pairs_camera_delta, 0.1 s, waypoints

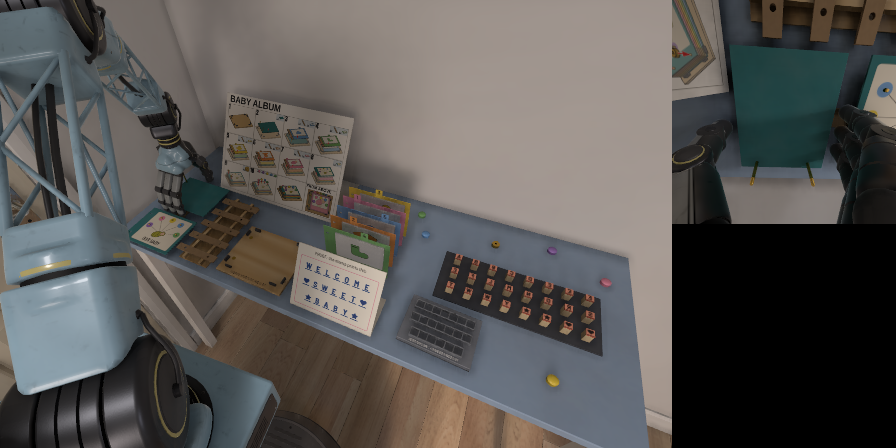R -461 -104 1099, 3 70 71, -43 65 -63, 141, tips 0 -83 176, 30 81 179, 0 81 179, -30 81 179. Base. Camera 1540, -4 -68 -73

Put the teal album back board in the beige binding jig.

position x=+0 y=+1 z=+0 rotation rx=+0.1 ry=+0.0 rz=+0.0 grip=+1 thumb thumb_x=+0 thumb_y=+0 thumb_z=+1 index index_x=+0 index_y=+0 index_z=+0 middle middle_x=+0 middle_y=+0 middle_z=+0 ring ring_x=+0 ring_y=+0 ring_z=+0 | base forward=-1 left=+0 turn_left=+0.0
